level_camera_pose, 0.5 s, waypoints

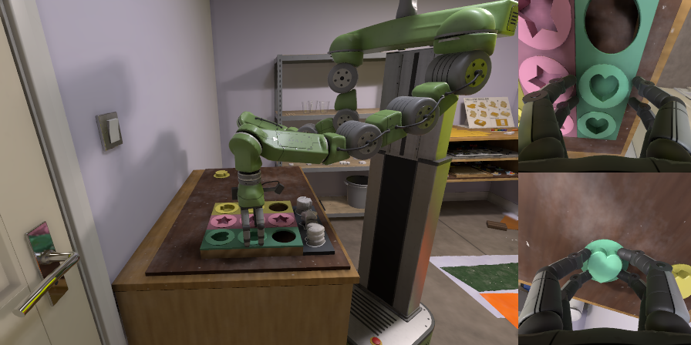R -67 425 1271, 0 100 1, -88 0 -47, 36, tips 19 -26 146, 18 26 146, -18 26 145, -18 -27 146. L -30 392 634, 1 100 0, 12 -1 -99, 80, tips 19 47 147, 18 -49 147, -18 -49 147, -18 47 147. Base. Camera 456, -1 33 95, 100 3 0
R483606568500600501412500453036t500500500i500500500m500500500r500500500 L492598409501600500512499401080t500500500i500500500m500500500r500500500 B500500500

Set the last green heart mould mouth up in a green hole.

R485598555498599487421490439021t500508498i500489497m500489498r500512497 L494590409500600509521509403083t500502500i500499500m500500499r500502499
